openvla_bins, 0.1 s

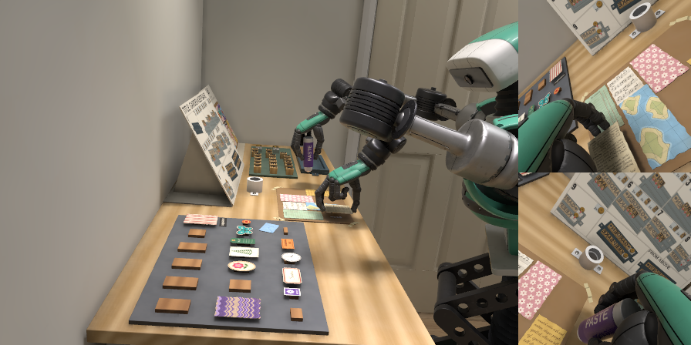R 150 -52 1368, 2 96 28, -100 2 3, 24, tips 15 26 124, 24 65 125, 6 64 124, -10 43 56, -22 42 51. L 207 90 1176, -8 96 26, 100 7 2, 67, tips 15 -4 124, 24 -87 125, 6 -87 125, -10 -41 65, -22 -39 58. Base. Camera 440, 6 -96 -28

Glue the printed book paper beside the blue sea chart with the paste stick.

128 128 128 128 128 128 23 128 128 128 128 128 128 128 128 128 128 128 128 128 128 128 128 130 129 128 128 128 174 128 128 128 128 128 128 128 128 128 128 128 128 128 128 128 128 128 128
